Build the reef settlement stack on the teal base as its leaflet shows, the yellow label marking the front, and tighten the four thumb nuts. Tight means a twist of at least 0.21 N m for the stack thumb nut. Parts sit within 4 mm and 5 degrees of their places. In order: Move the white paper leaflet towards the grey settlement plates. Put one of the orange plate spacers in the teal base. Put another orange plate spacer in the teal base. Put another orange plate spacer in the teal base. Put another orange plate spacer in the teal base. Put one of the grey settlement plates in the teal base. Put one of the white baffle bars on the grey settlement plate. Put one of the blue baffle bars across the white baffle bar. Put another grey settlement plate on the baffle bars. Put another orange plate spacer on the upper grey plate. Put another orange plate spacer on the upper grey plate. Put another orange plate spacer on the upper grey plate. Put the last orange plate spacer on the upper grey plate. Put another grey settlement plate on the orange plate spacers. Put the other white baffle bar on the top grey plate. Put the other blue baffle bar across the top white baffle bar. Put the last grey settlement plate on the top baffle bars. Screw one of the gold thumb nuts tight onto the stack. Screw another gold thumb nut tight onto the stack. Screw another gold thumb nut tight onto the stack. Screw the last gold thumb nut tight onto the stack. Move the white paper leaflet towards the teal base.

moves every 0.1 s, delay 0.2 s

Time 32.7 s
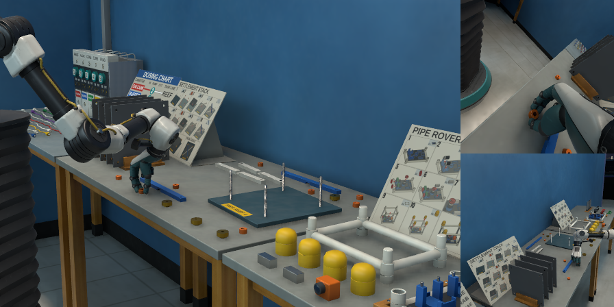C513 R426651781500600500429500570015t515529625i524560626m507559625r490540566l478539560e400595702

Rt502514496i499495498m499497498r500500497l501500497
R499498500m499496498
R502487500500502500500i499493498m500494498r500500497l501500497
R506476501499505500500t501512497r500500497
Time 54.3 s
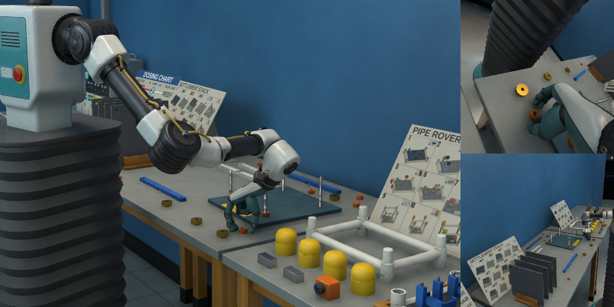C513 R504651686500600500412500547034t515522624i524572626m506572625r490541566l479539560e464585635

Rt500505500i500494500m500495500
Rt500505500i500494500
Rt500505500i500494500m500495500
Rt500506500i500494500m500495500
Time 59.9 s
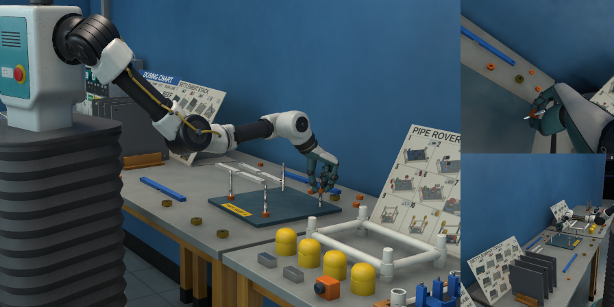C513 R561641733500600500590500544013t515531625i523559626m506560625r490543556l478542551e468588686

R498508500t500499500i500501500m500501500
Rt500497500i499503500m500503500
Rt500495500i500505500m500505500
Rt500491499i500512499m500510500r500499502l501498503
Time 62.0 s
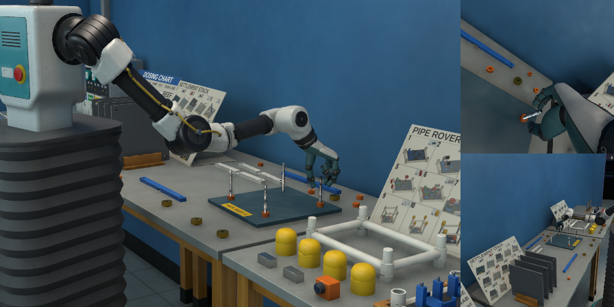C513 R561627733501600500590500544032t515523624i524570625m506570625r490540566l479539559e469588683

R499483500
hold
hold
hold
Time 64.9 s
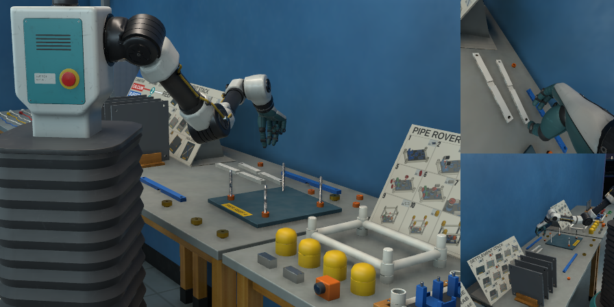C513 R527619807500600500549500587032t515523624i524570625m506570625r490540566l479539559e481586715

R508504492500503500500t500498500i500502500m500502500
R519511485500507500500
R530518476499510500500
R536520472500512500500
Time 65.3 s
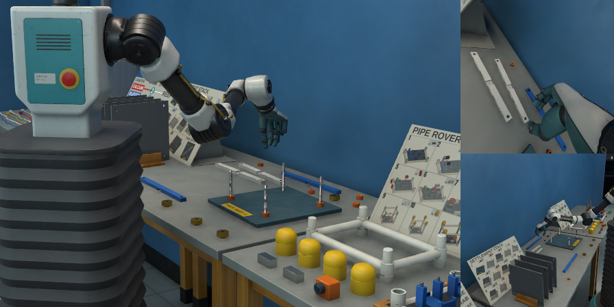C513 R531622804500600499553500585035t514522624i524572625m506572625r490540566l479539559e482587713

R539522468500514500500
R538521467500514500500
R537521465500514500500
R536520465501513500500
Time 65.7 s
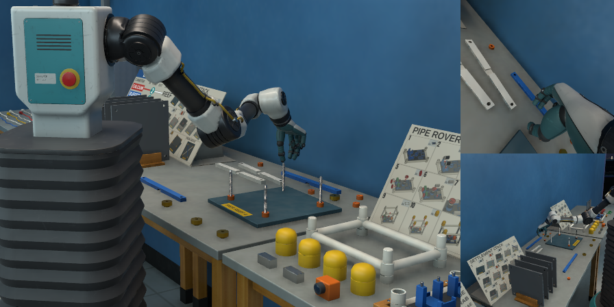C513 R546631792500600499568501574036t514521624i524572625m506572625r490540566l479539559e489587705

R531517469501511499500
R523512476501508499500
R512506486500505499500
hold
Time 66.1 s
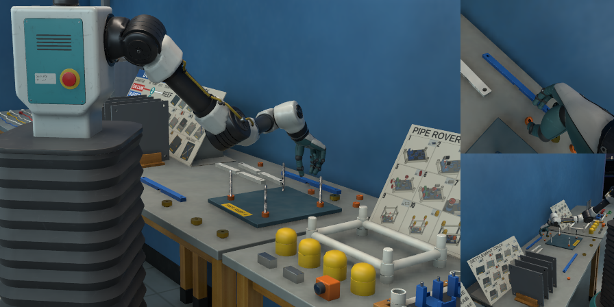C513 R559639780499600500578500562036t514521624i524572625m506572625r490540566l479539559e494587698

hold
hold
hold
R499510499
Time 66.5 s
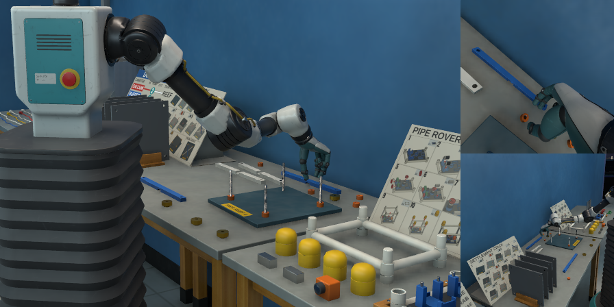C513 R560639779500600500579500561036t514521624i524572625m506572625r490540566l479539559e494586698

R499523499
R498529499
R498524500
R499515499
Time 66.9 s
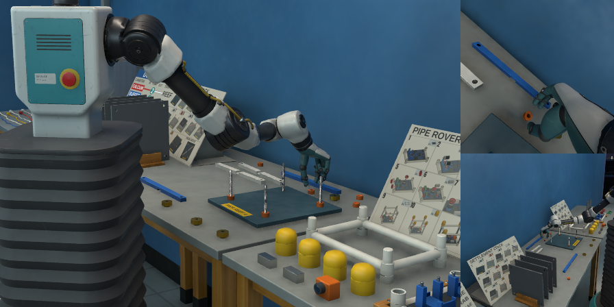C513 R561646779500600500579500561036t514521624i524572625m506572625r490540566l479539559e493587699

R499504499501500500500
hold
hold
hold
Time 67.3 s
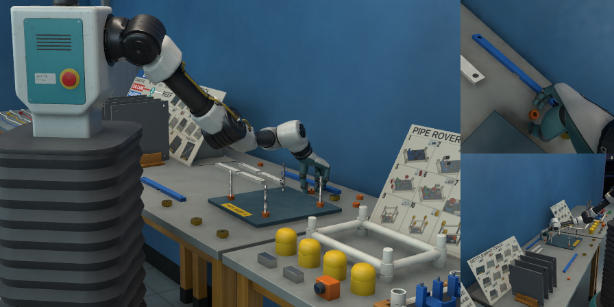C513 R560651779500600500579500561036t514521624i524572625m506572625r490540566l479539559e491587703

Rt501505500i500496500m500495500
hold
hold
Rt500504500i500496500m500495500
Rm500495500
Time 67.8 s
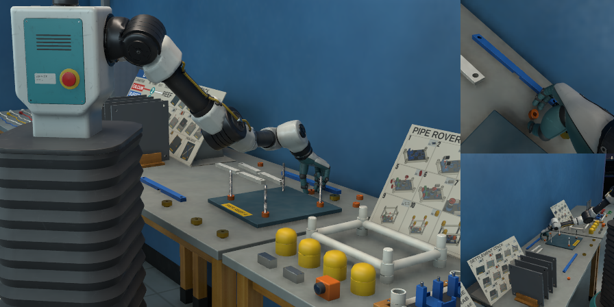C513 R560651779500600500579500561030t515524624i524570625m506569625r490540566l479539559e491587702

Rt500504500i500497500m500495500
Rt500504500i500496500m500495500
Rt500505500m500495500
Rt500505500i500496500m500495500
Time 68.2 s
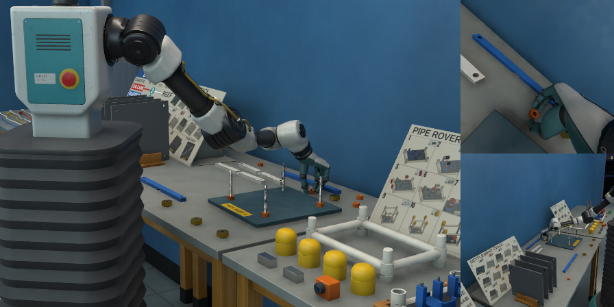C513 R560651779500600500579500561023t515526624i524565625m506562625r490540566l479539559e491587702

Rt500506500i500496500m500495500
Rt500506500m500495500
Rt500502499i500496500m500500499
Rt500505499i499500500m500498499
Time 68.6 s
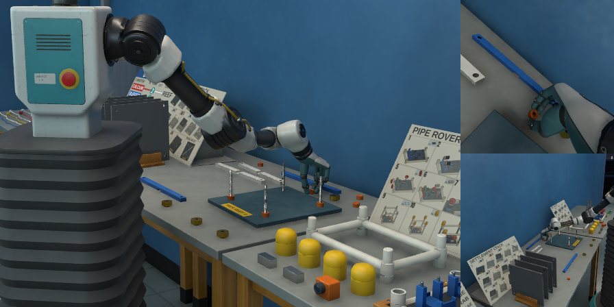C513 R560651779500600500579500561016t515528625i524561625m506558626r490540566l479539559e491587702

Rt500509497i500499499m500496498r500500499
Rt501514497i499497499m500494498r500500497l500500498
Rt501515496i499495498m500494497l501500497
R498492500r500500497
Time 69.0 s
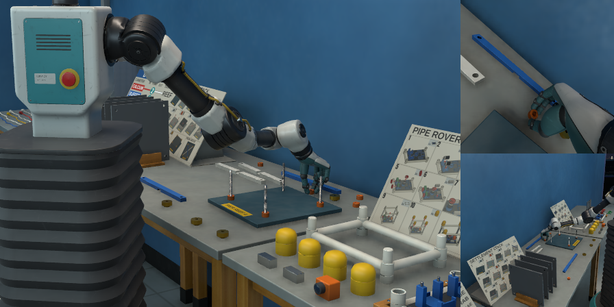C513 R560651779500600500579500561014t515529625i524560625m506557625r490540566l479539559e491587702

R498478500i499494498r500500497l501501497
R496461497t500511497m499495498r500500497
R491448492499500499500t500509498i500495499m500496499r500500497l500500498
R482444488r500500497l500500498
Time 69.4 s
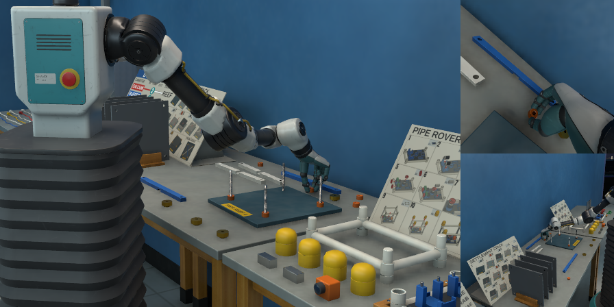C513 R560646779500600500579500561013t516531624i523561625m506556625r490540562l479539556e493587698

R474443487498500499500t500511497m500495497l500500498
R466451489499500500500t500512497i499494498m499494497r500501498l500501498
R458459494500500501500r500501498
R459476498l500501499
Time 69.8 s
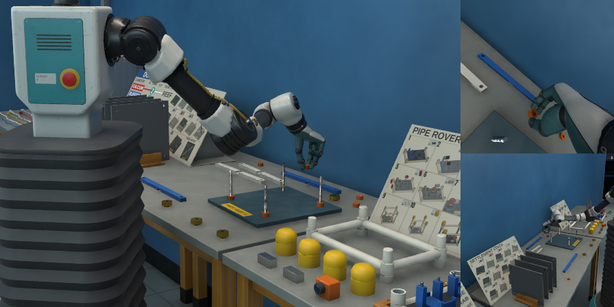C513 R553625774502600499580499561013t515531625i524561625m507556625r490540559l479540553e499587686

R468494500501500501500r500501499l500501499
R481505500
R492505500500499501500t501511497m500495498r499501499l500501499
R498500500500499501500t500509498i499496499m500496499r499501499
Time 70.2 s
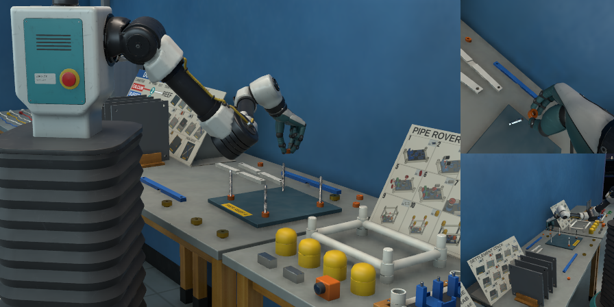C513 R539618773501600500580499560012t515531625i524560625m506556625r490541557l478541552e496590682

Rr499502499
hold
R498499500r500501500
R499505499
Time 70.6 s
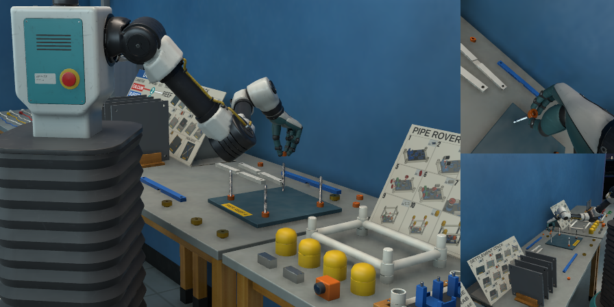C513 R538619774500600500579500561013t515531625i524561625m506556626r490542556l478542551e496590682

R499512498
R500514498
R499513499
R499515500
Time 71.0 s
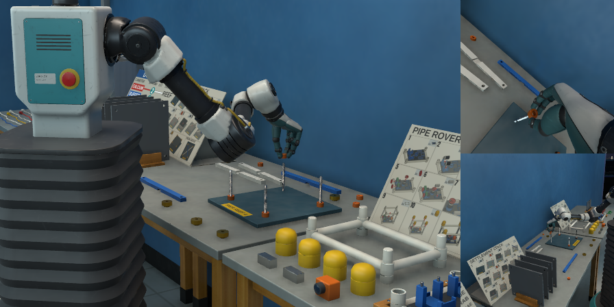C513 R538623773500600500579500561013t515531625i524561625m506556626r490543556l478542551e495591682

R498521500
R499530500
R499538499
R499539499
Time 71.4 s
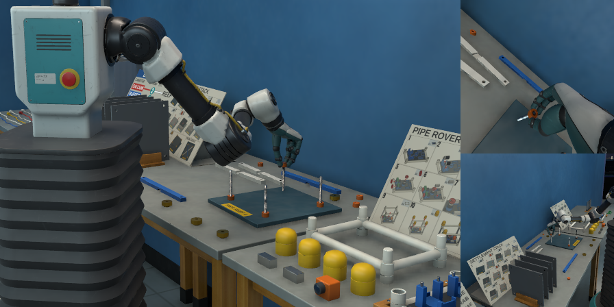C513 R538630773500600500579500561013t515531625i524561625m506557626r490543556l478542551e491594682

R499534500t500507498m500496498
R499520500t500502499i500499499m500499499
R499507499t500499500i500501500m500501500
Rt500497500i500504500m500503500
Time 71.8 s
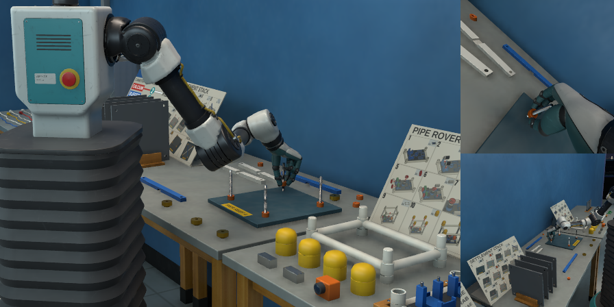C513 R538646773500600500579500561013t515530625i524561625m506556626r490543556l478542551e486597684

Rt500495500i500506500m500505500
R499498500t500491499i500509500m500514499r500499502l500498504
Rt500496500i500506500m500511500r500498506l500499503
Rm500507500r500499504l501498506
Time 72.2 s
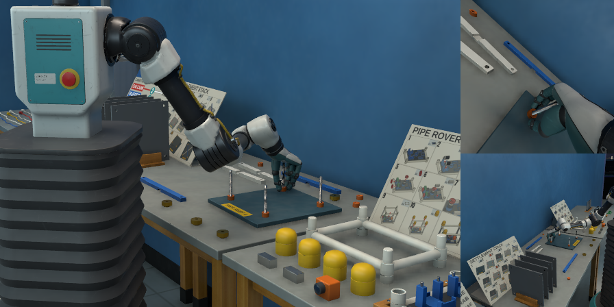C513 R538647773500600500579500561022t515526625i524565625m506561626r490543556l478542551e486597684

Rl501499504
R499496500t500501500r500500502l500500503
R499484500l500500502
R499468499r500500502
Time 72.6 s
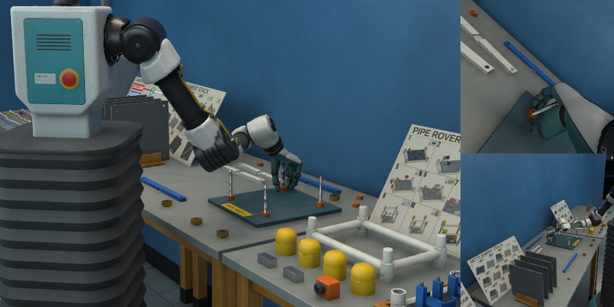C513 R538647773500600500579500561032t515523625i524570625m506570626r490541561l479539557e486597684

R499453499r500500502
R499445499r500500502l501500501
R499448500r500500502
R499458500
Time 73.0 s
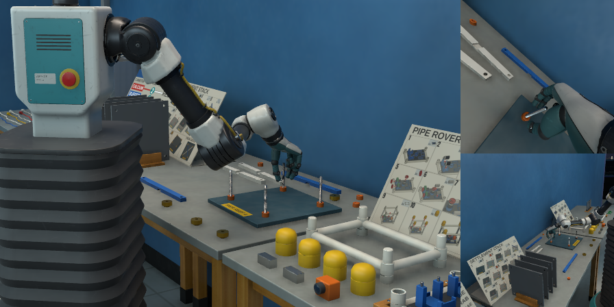C513 R538633773500600501579499561032t515523625i524570625m506570626r490541564l478539558e492593682

R499475500r500499501
Rr500499501
hold
hold
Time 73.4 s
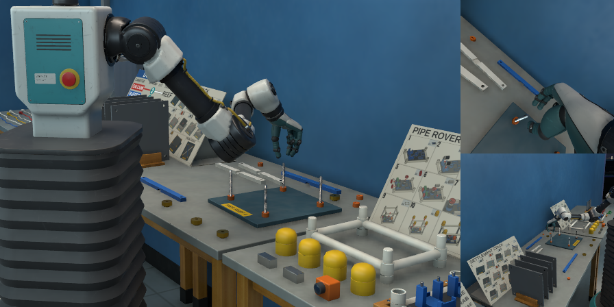C513 R538619773500600500579500561032t515523625i524570625m506570626r490541565l479539559e497589682

hold
hold
hold
R499499500
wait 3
Rt500499500i500501501
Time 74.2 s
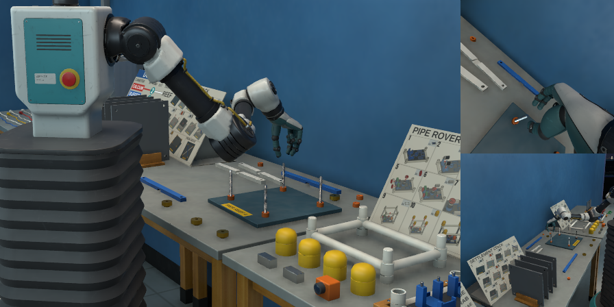C513 R538620773500600500579500561032t515523625i524570625m506570626r490540566l479539559e496590682

Rt500492501i500510502m500506501r500500503l500499501
Rt500479502i499523502m500518502r499501525l501497515
Rt500470499i497527499m499527501r497526550l499509538
Rt500473497i497524497m498529499r497555551l495541546
Ri498514497r499559529l491563528
Rm499510498r500542506l494552507
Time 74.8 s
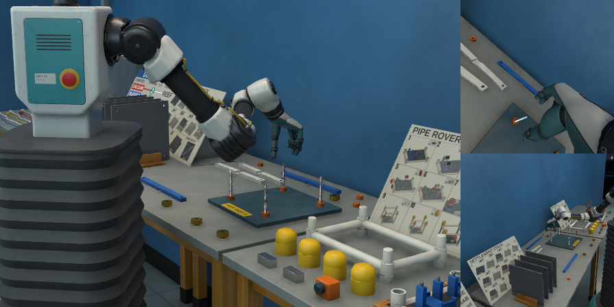C513 R538620773500600500579500561088t515495625i522599626m505597627r488563616l478548598e496590682

Rr500519498l498527495
Rr500509499l501508496
Rl500505497 B503503503
B511511511
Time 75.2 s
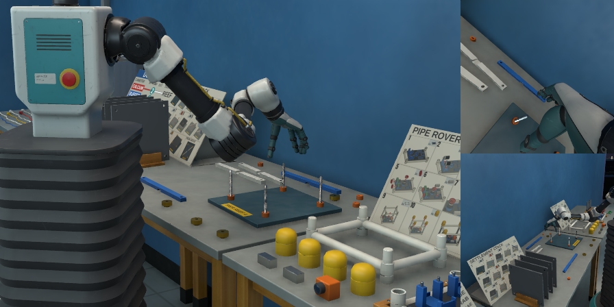C513 R538620773500600500579500561096t515488623i521604625m504606625r487606622l472601604e496590682

Rl500502499 B522521522
B532530532
B537536537
Rl500501500 B537536536
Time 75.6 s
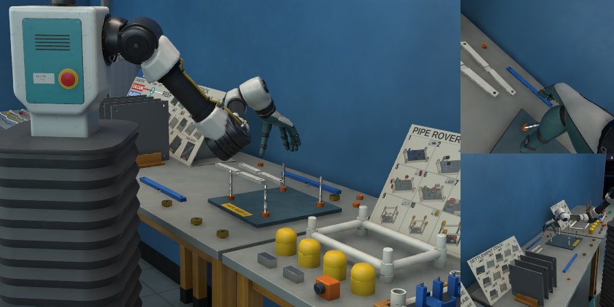C513 R525619789500600501575500566096t515488623i521604625m504607625r488607622l472604602e488590697

B532530531
B522521522
B510510510
hold
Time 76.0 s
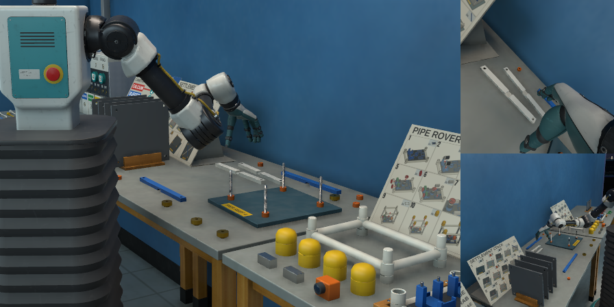C513 R501620818500600500569500572096t515488623i521604625m504607625r488607622l472603603e475589719

hold
hold
hold
hold
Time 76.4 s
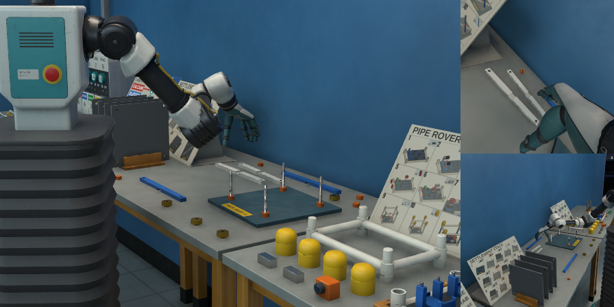C513 R502620816500600501569500572096t515488623i521604625m504607625r488607622l472603603e475589720

hold
hold
hold
hold
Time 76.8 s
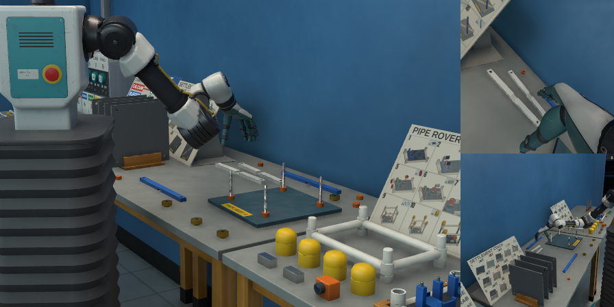C513 R501620817500600500569500572096t515488623i521604625m504607625r488607622l472603603e474590721

hold
R498498500
hold
hold
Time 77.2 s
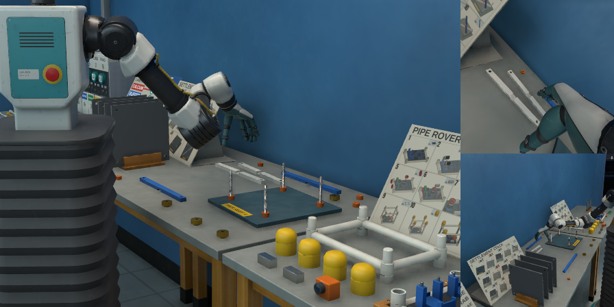C513 R501620817500600500569500572096t515488623i521604625m504607625r488607622l472603603e474590720

hold
hold
R488492508500495500500t500514501i500491500m500490500r500490500l500492504
R475485518500489500500t500516501i500488500m500488500r500488500l500490505
R462477529500483501500t500514501i500488500m500488500r500490499l500490505
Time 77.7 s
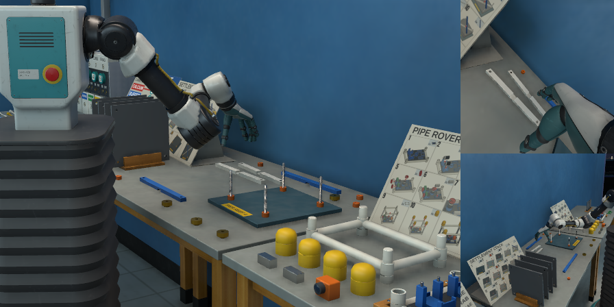C513 R501619817500600500569500573096t515488623i521604625m504606625r488607622l472603603e474590721

R455473534500480501500t500512500i500489500m500488500r500490499l500489503
R452470535500479501500t500513500i500487500m500488500r500489500l500489501
R452470535500479501500t500513500i500488500m500488500r500487500l500487500
R452470534500479501500t500511500i500488500m500488500r500488500l500489500
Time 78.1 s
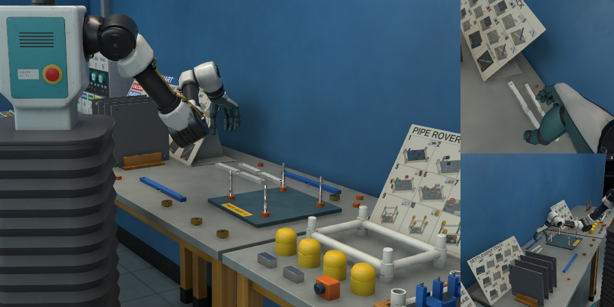C513 R483609831499600500546501589061t515510624i521585625m504587625r488589621l473585610e462592736

R450471534501478501500t500509500i500488500m500488500r500488500l500488500
R449472532501478501500t500509500i500488500m500488500r500488500l500489500
R448471531502477500500t500509500i500495500m500488500r500488500l500495500
R448471530502477500500t500503500i500495500m500495500r500495500l500497500
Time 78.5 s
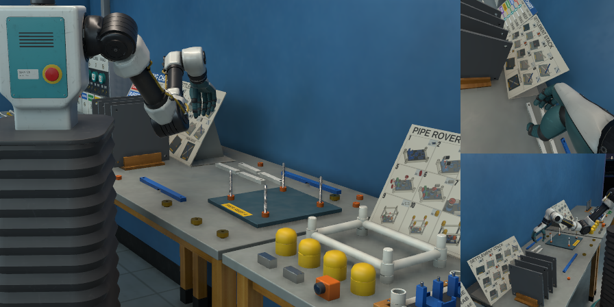C513 R463598845497600499517501599034t515522625i521569625m504572625r488574622l472570609e447587753

R448472529502477500500t500504500m500496500r500495500
R446474527502477500500t500502499
R445478526502477500500t501507498i500496499m500497499
R443487525501476499500t500502500i500498500m500499500
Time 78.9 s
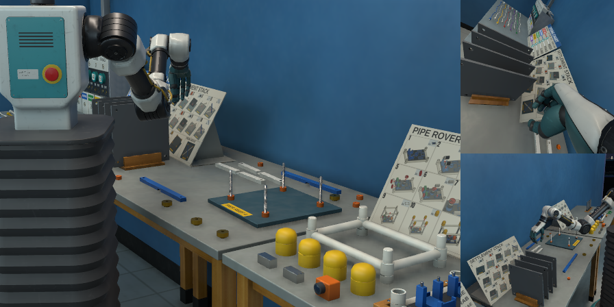C513 R442588858498600501484499599022t515528624i521565625m504565625r488566622l472567609e434578766

R443497523500476498500t500505499i500497499m500499499
R450506518500480498500t499496501i500502500m500501500
R460509513500485499500t500498500m499500500
R477507506500491499500t500497501
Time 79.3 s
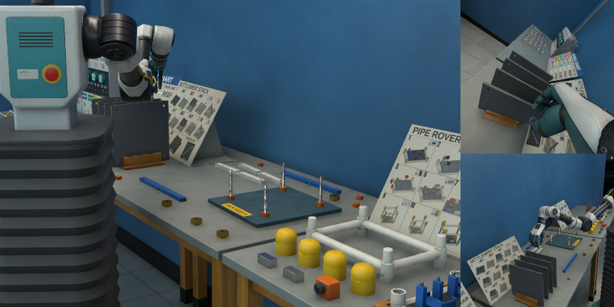C513 R422585867499600500456499590016t515532624i521562625m504564625r488565621l472567609e425568773

hold
hold
R500498498
hold
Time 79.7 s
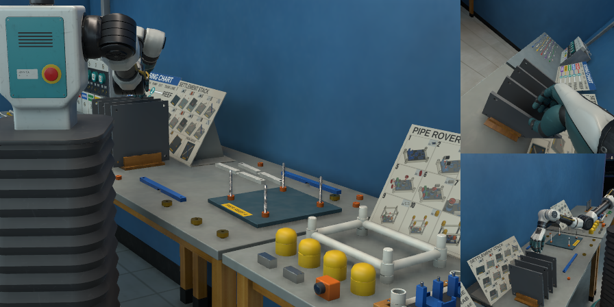C513 R414588869500600500446500584020t515529624i521564625m503564625r488565621l472567609e419563775

R498505499
R498517500
R499529499
R499534499
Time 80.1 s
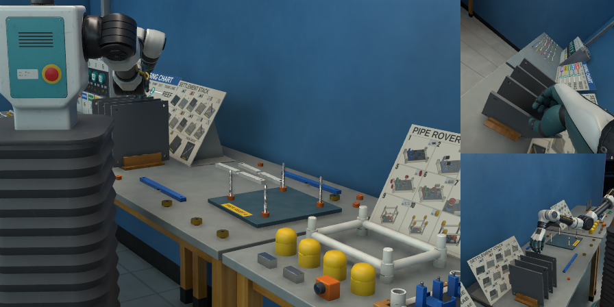C513 R414591869500600500446500584020t515529624i521564625m503564625r488565621l472567609e419564775

R500534499
R499534499
R499530499
R499525498
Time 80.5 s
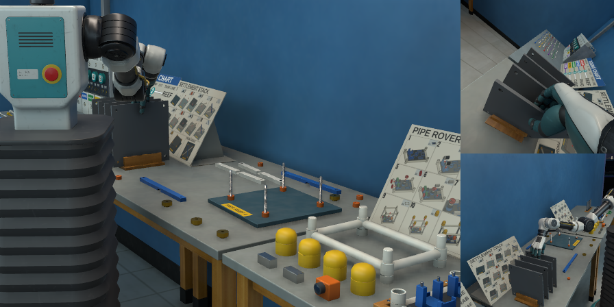C513 R414606870500600500446500584020t515529624i521564625m503564625r488565621l472567609e419568773

R499515498
R499506498
hold
hold
